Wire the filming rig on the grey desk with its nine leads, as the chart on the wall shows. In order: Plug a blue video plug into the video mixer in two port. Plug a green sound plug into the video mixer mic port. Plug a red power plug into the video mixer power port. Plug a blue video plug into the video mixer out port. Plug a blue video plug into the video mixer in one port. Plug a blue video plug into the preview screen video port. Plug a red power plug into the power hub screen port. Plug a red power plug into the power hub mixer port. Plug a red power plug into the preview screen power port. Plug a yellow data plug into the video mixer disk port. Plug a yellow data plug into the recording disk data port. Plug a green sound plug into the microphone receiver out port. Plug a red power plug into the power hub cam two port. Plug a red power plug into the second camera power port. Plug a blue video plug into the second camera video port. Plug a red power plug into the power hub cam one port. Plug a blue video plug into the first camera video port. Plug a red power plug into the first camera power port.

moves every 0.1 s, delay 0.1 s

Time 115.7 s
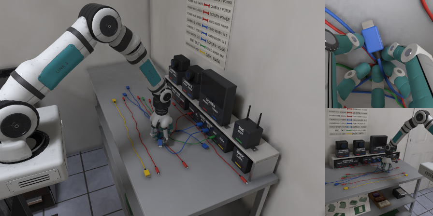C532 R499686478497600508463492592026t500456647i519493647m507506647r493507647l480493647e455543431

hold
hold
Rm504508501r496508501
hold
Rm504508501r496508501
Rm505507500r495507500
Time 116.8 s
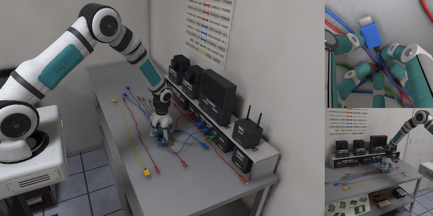C532 R499686478497600508463492592049t500456647i519493647m515521647r484521647l480493647e455543431

Rr497505500
hold
hold
R499478499t500507500i514496500m502503500r498502500l486496500
R499461499t500504500i520494500m504505500r496505500l481494500
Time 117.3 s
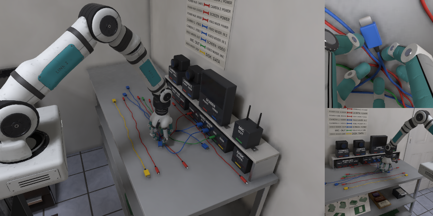C532 R499686478497600508463492592060t500456647i519493647m520528646r480528647l480493647e455543431

R499470498t500499500i520494500m505507500r495507500l480494500
Rr496506500
hold
hold
R499499497498505500500
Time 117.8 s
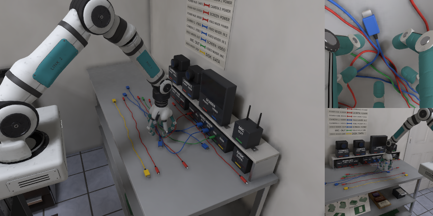C532 R499676478497600508463492592071t500457647i541487647m525535647r475535647l459487647e452536427

R499500494497511499500
R499500493496514499500
R498500493496514499500
R498501493496513499500
R498501493497512499500
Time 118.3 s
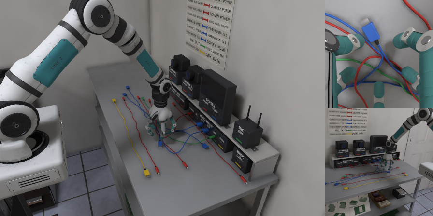C532 R499676475499600502481498598072t500456647i541486647m526535647r474536647l458487647e451536428

R499500496498508499500
hold
hold
hold
Ri492503502m494491501r506491501l508502502
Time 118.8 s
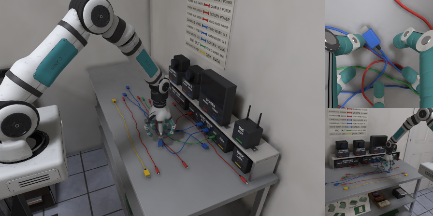C532 R498677474500600499493501600072t500456647i541486647m526535647r474536647l458487647e451536429

hold
Ri492503502m493491500r507490500l509503502
Ri489503500m495493499r505493499l511504500
Ri488504498l513504498
Ri487504497l513504497
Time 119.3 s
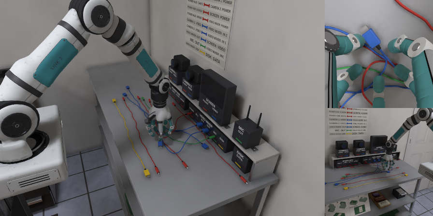C532 R498677474500600499493501600054t500456647i530490649m518525647r482525647l470490649e451536429

hold
hold
hold
R499507498501500500500
R499514497
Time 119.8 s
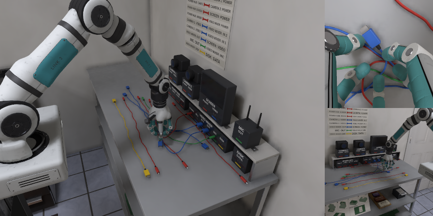C532 R498677474500600499492501600052t500456647i520494646m517523647r483523647l480494647e451536429

R499518497502500500500
R500516498
R499513498501501500500
R499508499
R499507497
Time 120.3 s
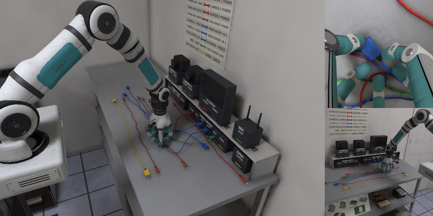C532 R498686473500600501493499600052t500456647i519494646m517523647r483523647l480494647e454541430

R499506496
hold
hold
hold
hold
R500500499502500500500
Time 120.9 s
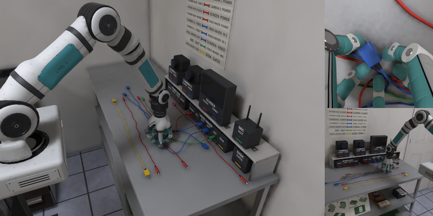C532 R498688472500600501493499600052t500456647i519494646m517523647r483523647l480494647e455542431

R500499498
R500499498502500500500
hold
hold
hold
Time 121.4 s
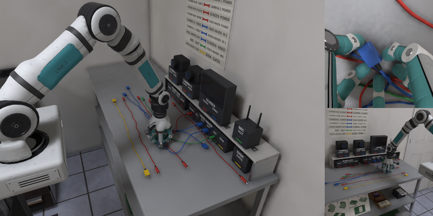C532 R498688472500600503493497600052t500456647i519494646m517523647r483523647l481494647e455542430

hold
hold
Rm495493501r505493501
hold
Rm495493500r505493500
Rm495493500r505493500
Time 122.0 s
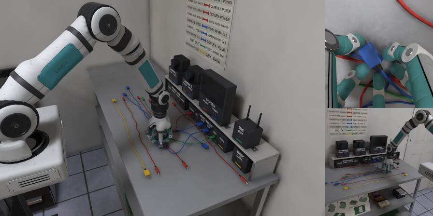C532 R498688472500600504493496600045t500456647i519494646m514519648r486520648l481494647e455542430

Rm495493500r505493500
Rm495493499r505493499
Rm495493498r506492498
Rm496495499
hold
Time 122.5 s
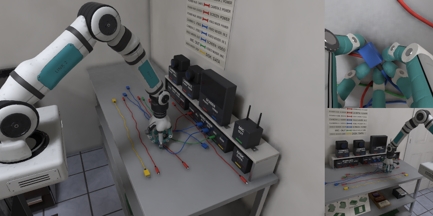C532 R498688472500600504493496600031t500456647i519494646m508509647r492511648l481494647e455542430

hold
R498500500495500499500
R498499501490500498500
R498499501487500498500
R499499501487500497500
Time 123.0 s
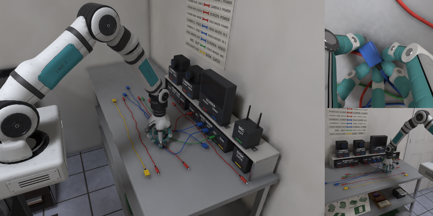C532 R498688473502600497493504600027t500456647i519494646m507507648r492508648l481494647e454543432

R499499501485500496500
R499499501483500496500
R499499502482500496500
R499499502482500495500
R498499502482500495500
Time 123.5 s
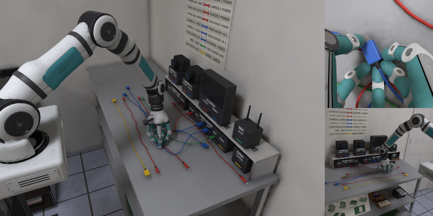C532 R498688473509594468495533594027t500456647i519494646m507507648r492508648l481494647e450551442

R498500502483500495500
R499500502483499495500
R499500502483499495500
R498499501490500497500
R499499499
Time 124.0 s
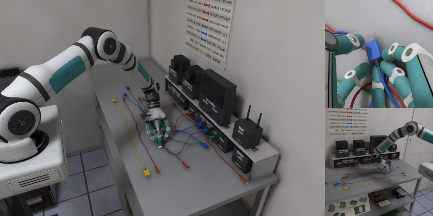C532 R498687474518577439499562579027t500456647i519494646m507506647r493508648l481494647e447566452

hold
R499499498500500500500
R499499499
hold
hold
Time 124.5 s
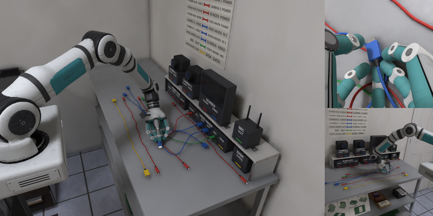C532 R498687474519576437500564577027t500456647i519494646m506506647r493508648l481494647e447567452

hold
Ri492503500l508503500
hold
Ri492503500l508503500
Ri489503497l510503498
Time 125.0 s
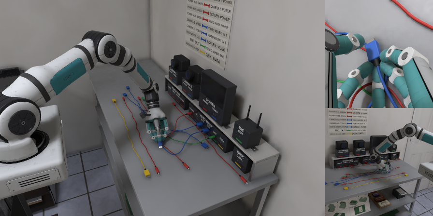C532 R498687474519576437500564577027t500456647i515495647m506506647r493508648l486496647e447567452

Ri490503496l511503496
hold
Ri487504493l514505492
Ri486505493
hold
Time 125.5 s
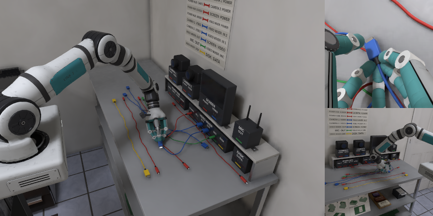C532 R498687474519576437500564577028t500456647i512496648m506508648r493509648l488497648e447567452

Ri486504492l514504492
hold
hold
R500498499
R499496499499500500500
R499493500499498500500
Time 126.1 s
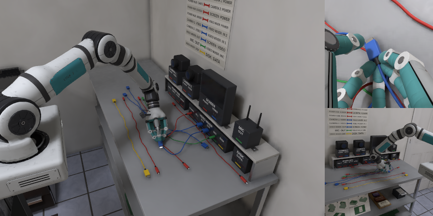C532 R498687474519575437500564577028t500456647i512497648m506508648r493510648l488497648e447567452

R499489501500496500500
R497482503500494499500
R496476504499491499500
R495473507499488500500
R495474509500487500500
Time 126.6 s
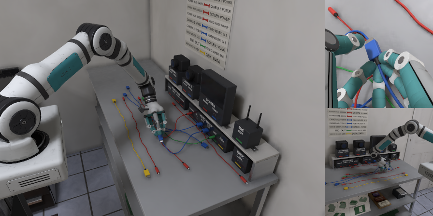C532 R497678476527574439491565575028t500456647i512497648m506508648r493510648l488497648e443561452

R496484506500491500500
R498494501
hold
hold
hold
